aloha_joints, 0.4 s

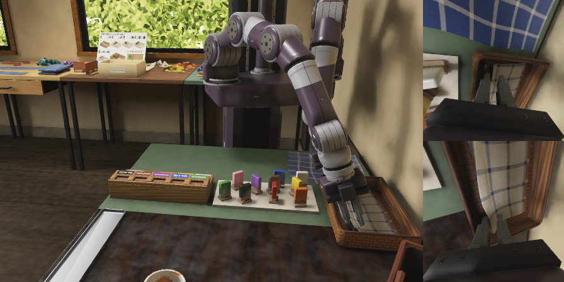R joints -15 64 23 54 33 27 5, 584 12 41, 18 31 -93, 28 89 35, 18. L joints -31 32 59 69 -42 31 50, 404 77 41, 12 34 -93, 31 88 36, 18. Torso joints 673. Base. Camera 1214 -480 525, -91 20 -36, 22 98 0
[-0.535, 0.552, 1.026, 1.213, -0.739, 0.548, 0.869, 0.19, -0.266, 1.108, 0.404, 0.950, 0.581, 0.479, 0.096, 0.19, 0.673, 0.000, 0.000, 0.000]

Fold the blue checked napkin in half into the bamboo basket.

[-0.537, 0.532, 1.024, 1.229, -0.733, 0.553, 0.863, 0.19, -0.267, 1.091, 0.402, 0.965, 0.568, 0.482, 0.108, 0.19, 0.673, 0.000, 0.000, 0.000]
